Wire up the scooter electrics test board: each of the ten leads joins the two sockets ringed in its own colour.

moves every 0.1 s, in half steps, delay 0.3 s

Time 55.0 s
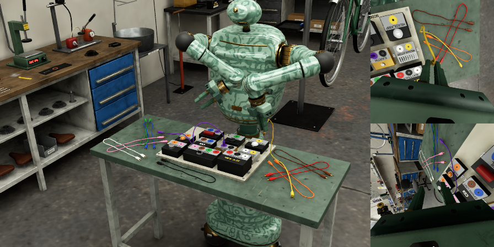C525 R508698719419558500557580522040e496622731 L577706656525597504551490414011e633632659

R473492517474528505500 L489556538521470489500
R473492517474530505500 L486554540521470489500
R471492518474530505500e474496515 L485552543520470490500
R471492518474530505500e479490516 L485550543515476490500
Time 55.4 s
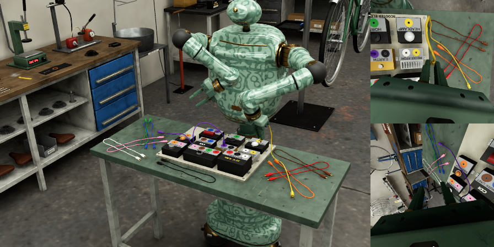C525 R502696722418556507556583493040e492620734 L575719663531592525569497427011e626642657

R473492520474530505500e478490517 L486544540510486493500
R473494520474530505500e470500517 L487534532
R471496518476530506500 L491520523501498502500
R471498518476530506500 L496510512
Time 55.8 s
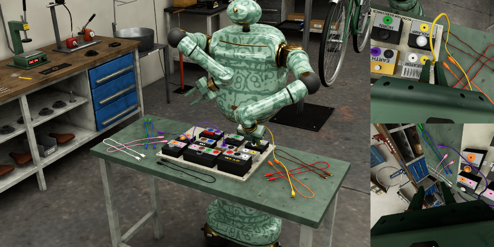C525 R496694726418556514549580466040e486619737 L572730672531584544582499443011e620653657

R473496520476530506500e477492520 L499506506
R473496520476530506500
R473496520476530506500
R473498520478532507500
